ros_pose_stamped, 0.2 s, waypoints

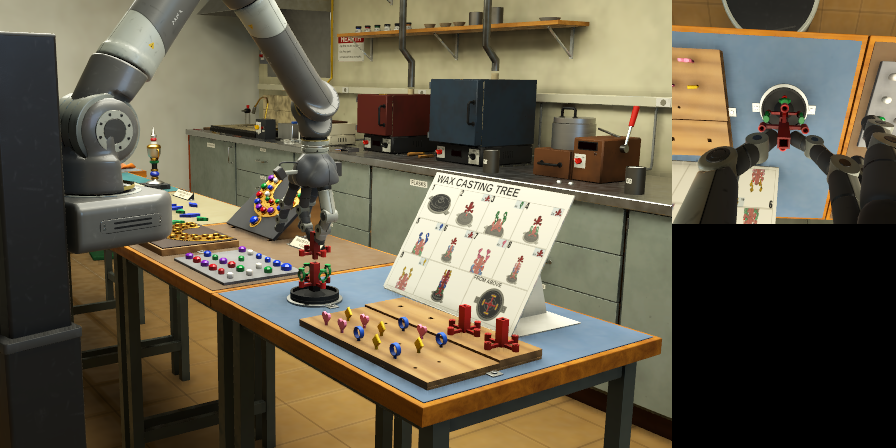R 570 -10 136, 0 0 -100, 21 98 0, 12, tips 0 -19 176, 30 106 171, 0 16 177, -30 105 171. Base. Camera -616 -1223 480, 71 68 -19, 70 -72 1
pose: {position: {x: 0.5696, y: -0.0104, z: 0.1364}, orientation: {x: 0.108, y: 0.994, z: 0.000, w: 0.002}}
gripper: {position: 0.0123}
thumb: {thumb_x: 0.0000, thumb_y: -0.0193, thumb_z: 0.1757}
index: {index_x: 0.0303, index_y: 0.1064, index_z: 0.1709}
middle: {middle_x: 0.0000, middle_y: 0.0163, middle_z: 0.1774}
ring: {ring_x: -0.0303, ring_y: 0.1054, ring_z: 0.1709}
base: {forward: 0.0000, left: 0.0000, turn_left: 0.000}

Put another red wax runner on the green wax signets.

pose: {position: {x: 0.5697, y: -0.0104, z: 0.1313}, orientation: {x: 0.103, y: 0.995, z: 0.000, w: 0.002}}
gripper: {position: 0.0000}
thumb: {thumb_x: 0.0000, thumb_y: -0.0164, thumb_z: 0.1750}
index: {index_x: 0.0303, index_y: 0.1063, index_z: 0.1709}
middle: {middle_x: 0.0000, middle_y: 0.0112, middle_z: 0.1753}
ring: {ring_x: -0.0303, ring_y: 0.1055, ring_z: 0.1708}
